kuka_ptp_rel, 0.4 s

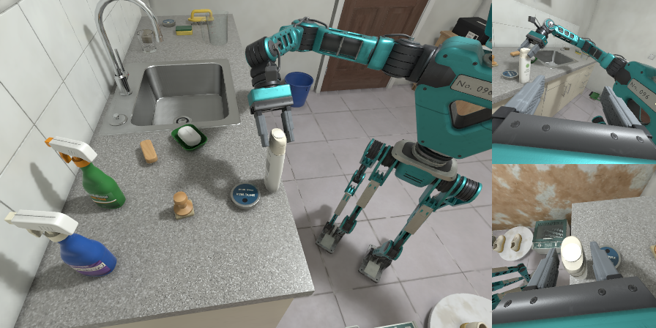R joints 104 78 -94 89 -54 65 -47, 511 -361 184, 45 59 -67, 80 -60 0, 53. L joints 46 29 -16 110 -56 79 -30, 372 61 286, -24 -97 -7, -97 23 12, 94. Torso joints 197. Camera 911 -161 587, -54 -39 -75, -60 80 1

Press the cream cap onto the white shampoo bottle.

R: PTP_REL {A1 2.15, A2 1.72, A3 1.94, A4 -0.97, A5 0.12, A6 4.87, A7 0.22}
R: GRIP(93.1)
